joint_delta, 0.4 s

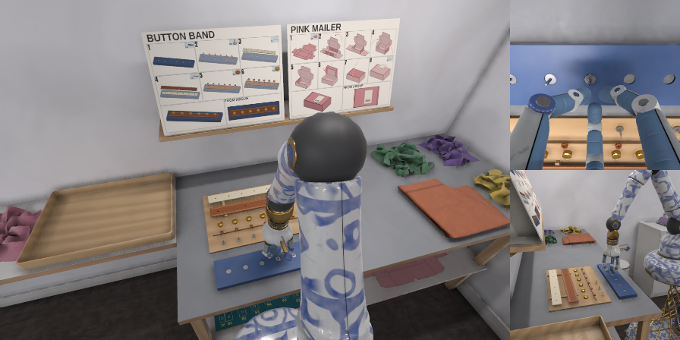R joints 7 26 0 129 0 26 -66, 407 -41 55, 0 0 -100, 51 86 0, 12, tips 0 -14 146, 12 7 147, -12 6 146. Torso joints 496. Base. Head -15 41. Camera 21 129 768, 73 -19 -66, -25 -97 0

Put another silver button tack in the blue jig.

R447568504349499584557501t500501500i500500500m500500500 B500500500
